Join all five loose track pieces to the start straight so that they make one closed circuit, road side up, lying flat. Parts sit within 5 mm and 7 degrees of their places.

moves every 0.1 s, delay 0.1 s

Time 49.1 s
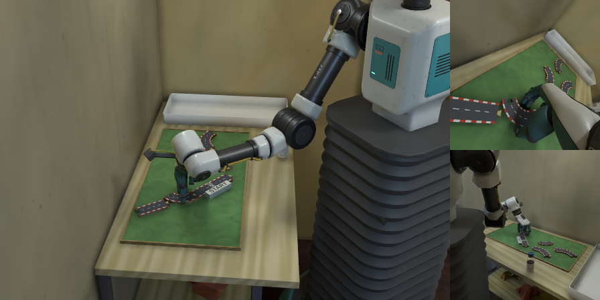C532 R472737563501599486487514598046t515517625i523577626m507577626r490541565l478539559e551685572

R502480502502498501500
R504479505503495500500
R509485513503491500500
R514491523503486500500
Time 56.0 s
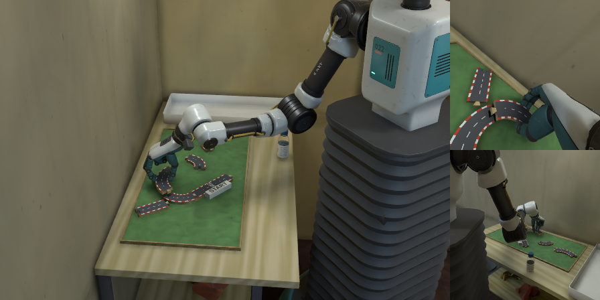C532 R455734579497600499400497499032t515523624i523570625m506570625r490542556l478541551e557691606

hold
R501499500
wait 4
R502497500
hold
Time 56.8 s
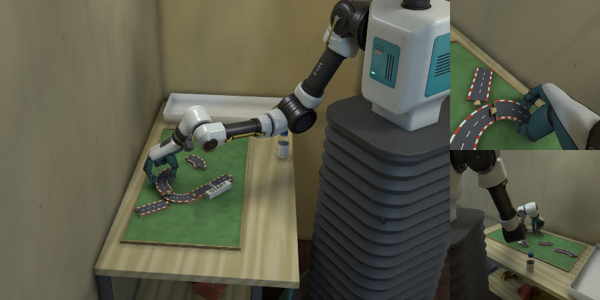C532 R455735579497600499400497499032t515523624i523570625m506570625r490542556l478541551e557691606

R502497500
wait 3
R501499500501500500500
R501500499
R501501499501501500500
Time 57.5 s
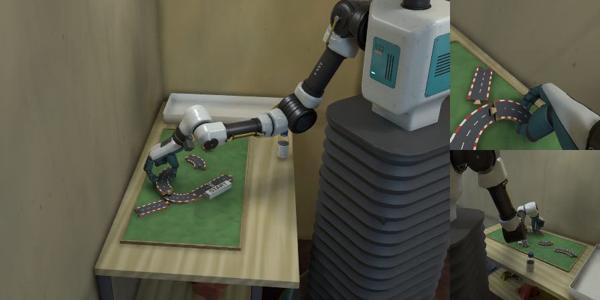C532 R455735580497600499400497499032t515523624i523570625m506570625r490542556l478541551e557691606

R501501499
R501501500
R501501500
R501502500
